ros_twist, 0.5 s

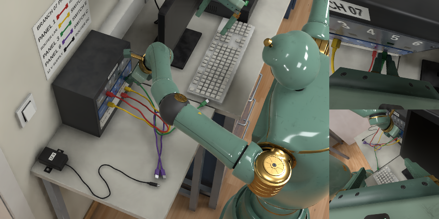R 418 -276 307, 30 67 -67, 91 -41 0, 110. L 636 -66 127, 55 1 -83, 1 -100 0, 13. Base. Camera 72 947 1526, 23 -54 -81, -92 -40 1

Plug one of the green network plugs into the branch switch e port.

right_twist: {linear: {x: 0.000, y: 0.000, z: 0.000}, angular: {x: 0.00, y: 0.00, z: 0.00}}
right_gripper: {position: 0.110}
left_twist: {linear: {x: 0.018, y: 0.000, z: 0.000}, angular: {x: 0.00, y: 0.00, z: 0.00}}
left_gripper: {position: 0.000}
cmd_vel: {linear: {x: 0.000, y: 0.000}, angular: {z: 0.000}}
